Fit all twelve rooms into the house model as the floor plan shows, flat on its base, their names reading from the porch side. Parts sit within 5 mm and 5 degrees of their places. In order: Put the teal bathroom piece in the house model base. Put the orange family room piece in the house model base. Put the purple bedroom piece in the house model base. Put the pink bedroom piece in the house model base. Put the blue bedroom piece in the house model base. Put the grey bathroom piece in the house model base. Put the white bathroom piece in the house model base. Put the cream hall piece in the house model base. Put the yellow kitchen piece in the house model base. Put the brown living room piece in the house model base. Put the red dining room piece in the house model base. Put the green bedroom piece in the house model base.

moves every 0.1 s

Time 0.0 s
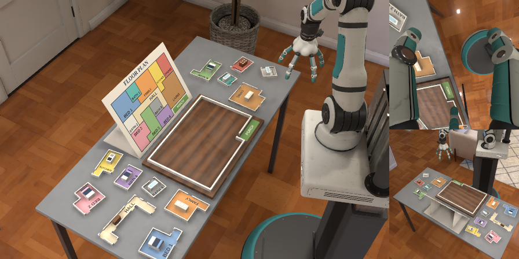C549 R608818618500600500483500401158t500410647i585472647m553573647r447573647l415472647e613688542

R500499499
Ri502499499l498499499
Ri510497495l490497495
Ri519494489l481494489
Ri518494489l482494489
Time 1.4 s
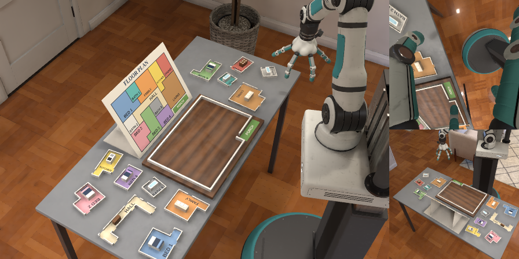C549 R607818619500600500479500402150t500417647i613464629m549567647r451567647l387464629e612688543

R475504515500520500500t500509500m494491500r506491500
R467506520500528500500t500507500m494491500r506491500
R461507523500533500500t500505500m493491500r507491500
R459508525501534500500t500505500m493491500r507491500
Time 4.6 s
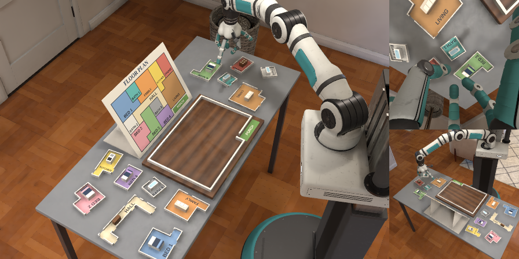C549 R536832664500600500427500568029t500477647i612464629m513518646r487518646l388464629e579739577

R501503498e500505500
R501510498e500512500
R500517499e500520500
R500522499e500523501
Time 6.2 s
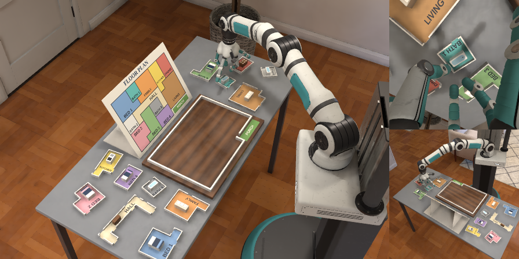C549 R536859664500600500427500568029t500477647i613464629m513518646r487518646l387464629e578766577

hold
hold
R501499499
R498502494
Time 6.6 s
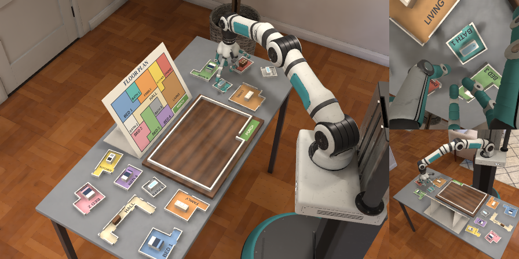C549 R536859664500600500427500568029t500477647i613464629m513518646r487518646l387464629e578766577

R492510484
R487516476500499500500
R486518474
R489517479
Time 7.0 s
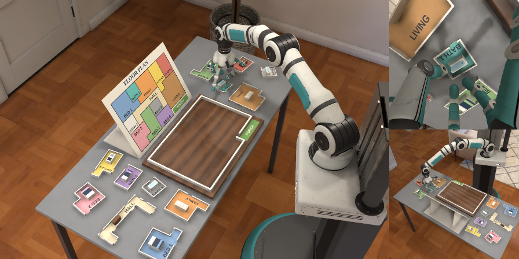C549 R530866655500600500426500568029t500477647i613464629m513518646r487518646l387464629e576762574

R495517489
R500515497
R501512499
R501507499
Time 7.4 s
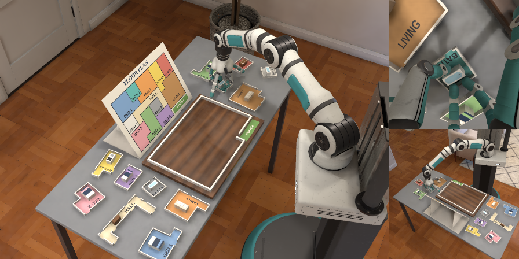C549 R529872653500600500426500568029t500477647i613464629m513518646r487518646l387463629e574764574

R501503499
R501501499
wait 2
Rt500502500m500499500r501499500
Rt500505500m497496500r503497500
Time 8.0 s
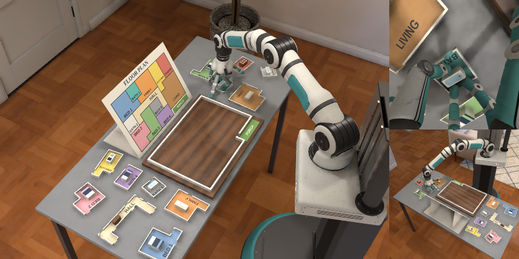C549 R529873653500600500426500568029t500477647i613464629m513518646r487518646l387463629e574765574

Rt500505500r503496500
Rt500505500m497496500r503496500
Rt500505500m497496500r503496500
Rt500501500m500499500r500499500
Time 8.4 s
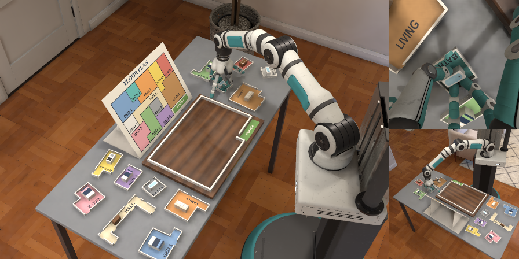C549 R529873653500600500426500568020t500483648i613464629m511515647r490515647l387463629e574765574

Rt500504497i499500501m498497498r502497498l501500501
Rt500508495i496501504m496494496r504494496l504501504
Rt500511494i494502505m495492495r505492495l506502505
R500495499t500510495i494502505m495493496r504493496l506502505
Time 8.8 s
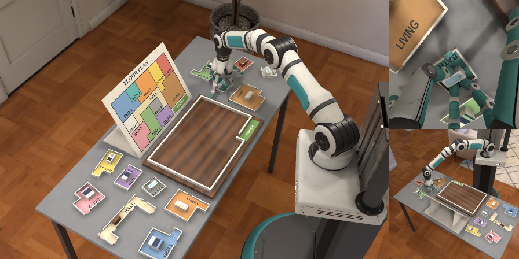C549 R529873653500600500426500568018t500484646i608465633m510514646r490514646l392465633e574765574

R500490499i494502505r504493496l506502505
R500483498i494502505l506502505
R499477495i494502504m496493496l506502504
R494472487500499500500i494502504l506502504
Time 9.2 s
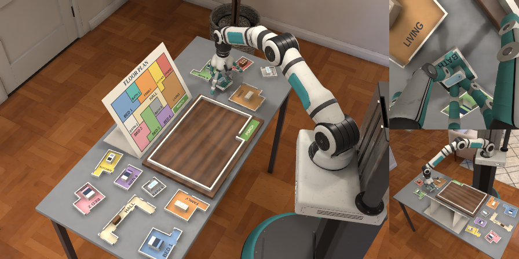C549 R529867653500600500426500568018t500484646i603467638m509514646r490514646l397467638e575761573

R488472477500498500500i494502504m497493496l506502504
R481476465500497500500i493502504l507502504
R476482455500497500500
R473488449500497500500i494502503l506502503
